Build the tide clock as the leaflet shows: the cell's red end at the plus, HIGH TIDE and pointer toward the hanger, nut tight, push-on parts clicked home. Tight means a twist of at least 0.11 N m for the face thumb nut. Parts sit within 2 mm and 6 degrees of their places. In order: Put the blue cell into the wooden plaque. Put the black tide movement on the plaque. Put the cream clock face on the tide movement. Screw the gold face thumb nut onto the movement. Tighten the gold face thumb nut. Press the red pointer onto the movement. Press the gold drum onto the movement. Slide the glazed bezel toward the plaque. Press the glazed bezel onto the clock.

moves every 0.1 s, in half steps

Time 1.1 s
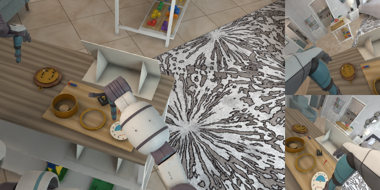C549 R485763460500600501504499600119t521486652i530630654m506630655e548747346 L372742520500600500496500400119t521514652i530370654m506370654e273734454

hold
B501498500
B504492500
B508484500
B512475500
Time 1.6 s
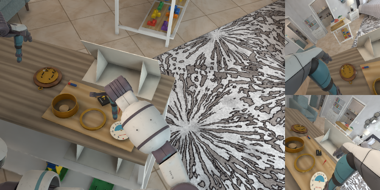C549 R486762461501600501504499600119t521486652i530630654m506630655e550746347 L374741521501600500496500400119t521514652i530370654m506370654e276734455

B515469500
B517466500
B517466500
B516468500
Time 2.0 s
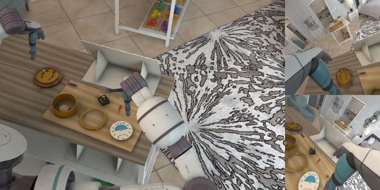C549 R501763467500600501504499600119t521486652i530630654m506630655e564747353 L389742527500600500496500400119t521514652i530370654m506370654e289734461

B513472500
B510478500
B507486500
hold
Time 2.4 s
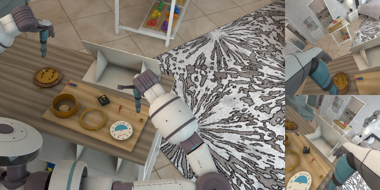C549 R511763472500600501504499600119t521486652i530630654m506630655e573747357 L399742531500600499496499400119t521514652i530370654m506370654e299734465

hold
hold
hold
hold
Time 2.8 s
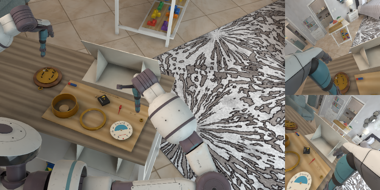C549 R510763472501600501504499600119t521486652i530630654m506630655e573746357 L397742531501600500496500400119t521514652i530370654m506370654e299734465

hold
hold
hold
hold
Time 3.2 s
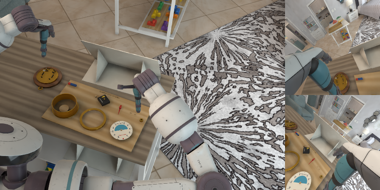C549 R511763472500600501504499600119t521486652i530630654m506630655e573747357 L398742531500600500496500400119t521514652i530370654m506370654e299734465

Li499500500m500502500
Li497500500m500524498
Li494500500m500553482
Li493500499m502567454
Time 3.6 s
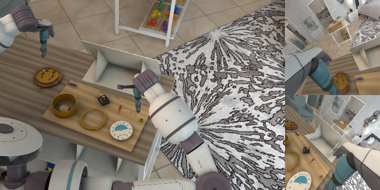C549 R510763472500600501504499600119t521486652i530630654m506630655e573747357 L398742531500600500496500400116t521514652i528371653m506384654e299734465

Lm503549448
Lm502522462
hold
Lm500502492
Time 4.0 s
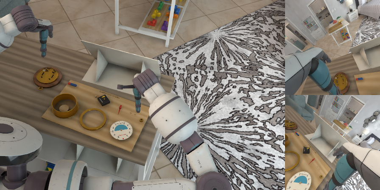C549 R510763472500600501504499600119t521486652i530630654m506630655e573747357 L398742531500600500496500400084t522514652i522374654m508445600e299734465

Li499501500m500501494
R509500495500496500500 L512498503500502500500t500497501i499504500
R520502487500492500500 L528492505500506500500t500493501i500507500
R539502479500486500500 L544490509502516501500t500490501i500507499
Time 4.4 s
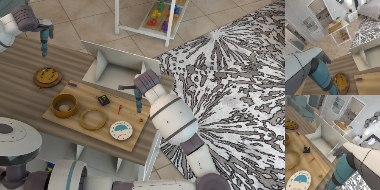C549 R512763470501600501502499600119t521486652i530630654m506630655e574752357 L400741531501600499494500400077t522511653i521381656m508446593e301733466

R555504470500482500500e503634519 L552492510504526500500t500489501i500507499
R564502463500478500500e496642520 L548500511507532499500t500490500i500507499
R582504451498470499500e489632506 L538516507507530499500t500489500i500508500
R600502439498462499500e483622500 L528540505505524498500t500489500i500510496
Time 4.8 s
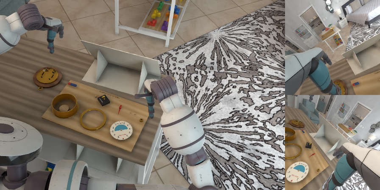C549 R522763465500600502490498599119t521486652i530630654m506630655e574781361 L409740533501600503477503403061t522499653i522389655m508446593e305735468

R616502432498460499500 L518552503503516497500t500491499i501511491
R618504431498460499500 L510560502t500490493i502510485
R618504431497458497500 L506562502t501489486i502509484e487532501
R613502433497458497500 L506560502t502490483i502509489e487526499
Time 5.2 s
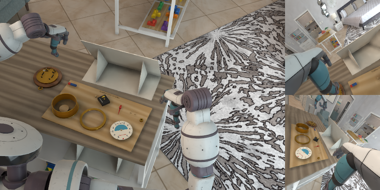C549 R548764450499600502459497591119t521486652i530630654m506630654e569801361 L412752534502600505468505405037t522483647i524406640m508446593e303743469

R602500440497462497500 L504554501t502494487i502509496
R590500448496468499500e507484477 L504546500500502500500t501494492i501510499
R580502452496472499500e515466457 L502546501t500492497i500505500
R571500457497476497500e516454444 L502544501t500490499i501505500
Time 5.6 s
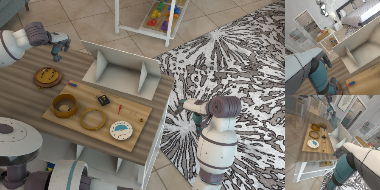C549 R567765438498600502439498579119t521486652i530630654m506630654e569801357 L413763534502600504468505405022t524474634i526417635m508446593e302749470

R562498463499478497500e512450444 L504538501t500492499
R555500466499480497500e509454450 L504548500t500497500
R547500474498484499500e508458460 L506552500t500499500i500501500
R533500481498490499500e506468474 L506560502500502500500t500499500
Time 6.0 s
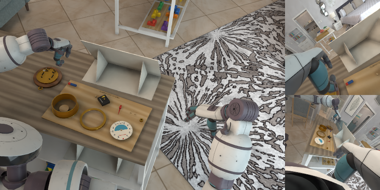C549 R578765431499600501428498569119t521486652i530630654m506630654e571792347 L414772534502600505468505405014t524467633i526419635m508446593e301753470

R516500491498494499500e503482486 L506560502t500501500i500501500e492528499
L504562501t500498499i500503499m500500499e494528500
L504560500t500498500i499500500m501500500e494530500
L506562502t500498499i500502499e496532500
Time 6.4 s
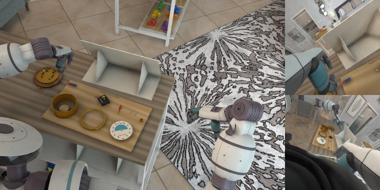C549 R580765430499600501426499567119t521486652i530630654m506630654e572790345 L415784535502600505467505406012t524465633i526421635m508446592e300759470

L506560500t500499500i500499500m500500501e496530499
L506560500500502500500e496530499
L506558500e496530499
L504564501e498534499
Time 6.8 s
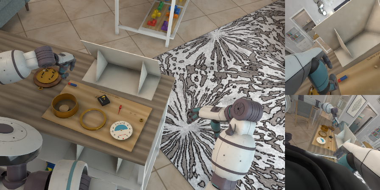C549 R580765430499600500426499568119t521486652i530630654m506630654e572790345 L416797535502600505466505406011t524464633i526420635m508446593e299765470

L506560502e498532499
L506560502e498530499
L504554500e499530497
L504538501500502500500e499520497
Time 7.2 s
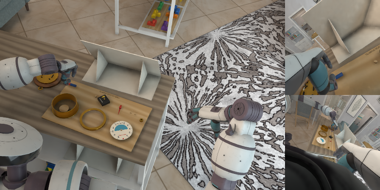C549 R580765430499600501426499568119t521486652i530630654m506630654e572790345 L417808535502600505466505406011t524464633i526420635m508446593e299771470

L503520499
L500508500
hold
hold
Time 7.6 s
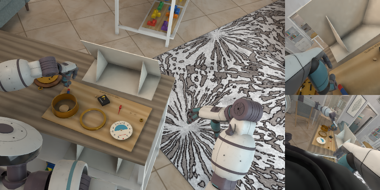C549 R580765430499600501426499568119t521486652i530630654m506630654e572790345 L418811535502600505465505406011t524464633i526420635m508446593e299772470

hold
L498496488500512500500
L497492475500526500500
L494492467501546498500
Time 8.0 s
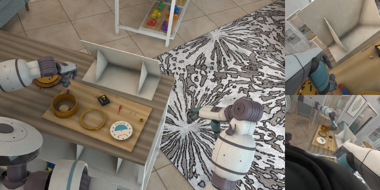C549 R580765431499600501426499568119t521486652i530630654m506630654e572790345 L417810533502600505458505410011t524464633i526420635m508446593e297772469

L494494467500560500500e459502479
L493498475498568499500e464504481
L498496484498572499500e477510487
L498500488499572497500e493514495
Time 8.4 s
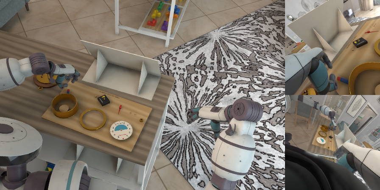C549 R580765430499600501426499568119t521486652i530630654m506630654e572790345 L416809528503600504427505432011t524464633i526420635m508446593e290774465

L499500487499572497500
L497504481496572499500
L495504474496570499500
L497508471498556499500
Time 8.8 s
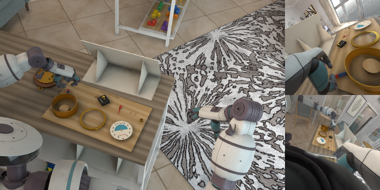C549 R580765430499600501426499568119t521486652i530630654m506630654e572790345 L416810524505600501402505481011t524464633i526420635m508446593e292778466

L497508471498540499500
L497506480497522501500
L499502491
hold
